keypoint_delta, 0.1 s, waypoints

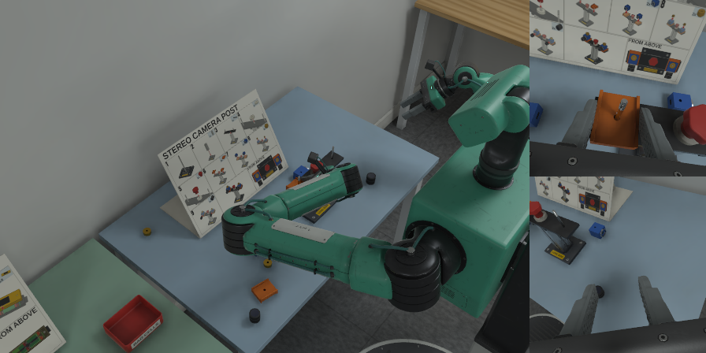R 441 1187 1457, -74 67 5, 6 0 100, 48. L 98 1278 1214, -58 64 50, 65 0 76, 48. Base. Camera 1444, 0 71 70, 100 0 0

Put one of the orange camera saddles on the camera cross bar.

R500500500 L500501500511500511491500488 B500500500
